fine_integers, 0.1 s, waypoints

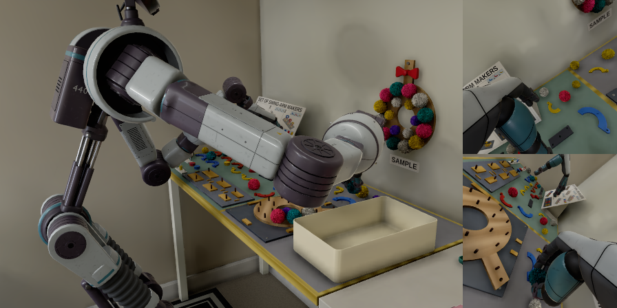R 719 -255 94, 25 -6 -97, 20 98 0, 25, tips 21 36 152, 33 81 154, 9 81 154. L 641 173 151, 0 1 -100, -100 0 0, 119, tips 21 14 152, 30 -130 154, 6 -130 154. Base. Camera -213 -1273 620, 42 86 -29, 89 -45 -5
71872,-25452,9429,2927,28656,-441,2483,2113,3588,15238,3295,8111,15437,920,8110,15412,64117,17278,15100,-22179,22183,63,11900,2140,1357,15192,2992,-12962,15359,582,-13014,15447,0,0,0

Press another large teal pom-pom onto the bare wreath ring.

69377,-24284,9477,3166,28668,-493,1035,2312,5472,14728,3197,7021,15127,840,7085,15065,64040,17233,15156,-22210,22217,6,11900,2139,1356,15192,2992,-12962,15359,582,-13014,15447,-18,-35,-3
